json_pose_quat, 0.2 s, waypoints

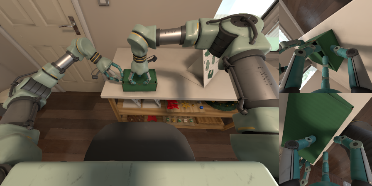R 501 0 102, 12 1 -99, -99 -1 -12, 54, tips 0 -38 147, 29 17 146, -29 17 146. L 535 125 88, -10 -65 -76, -3 76 -65, 29, tips 0 23 147, 19 -11 146, -20 -11 146. Base. Head 0 52. Camera 100 2 487, 62 0 -79, 0 -100 0
{"right": {"position": [0.501, 0.000, 0.102], "rotation": [0.044, -0.710, 0.702, -0.041], "gripper": 0.054, "thumb": [0.000, -0.038, 0.147], "index": [0.029, 0.017, 0.146], "middle": [-0.029, 0.017, 0.146]}, "left": {"position": [0.535, 0.125, 0.088], "rotation": [0.052, -0.002, -0.937, 0.345], "gripper": 0.029, "thumb": [0.000, 0.023, 0.147], "index": [0.019, -0.011, 0.146], "middle": [-0.020, -0.011, 0.146]}, "base": [0.000, 0.000, 0.000], "head": [-0.001, 0.900]}

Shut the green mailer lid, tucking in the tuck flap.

{"right": {"position": [0.498, 0.000, 0.089], "rotation": [0.035, -0.711, 0.702, -0.033], "gripper": 0.061, "thumb": [0.000, -0.039, 0.147], "index": [0.034, 0.019, 0.147], "middle": [-0.034, 0.019, 0.147]}, "left": {"position": [0.535, 0.123, 0.082], "rotation": [0.057, -0.001, -0.938, 0.341], "gripper": 0.032, "index": [0.020, -0.011, 0.147], "middle": [-0.027, -0.006, 0.148]}, "base": [0.000, 0.001, 0.000], "head": [0.010, 0.897]}
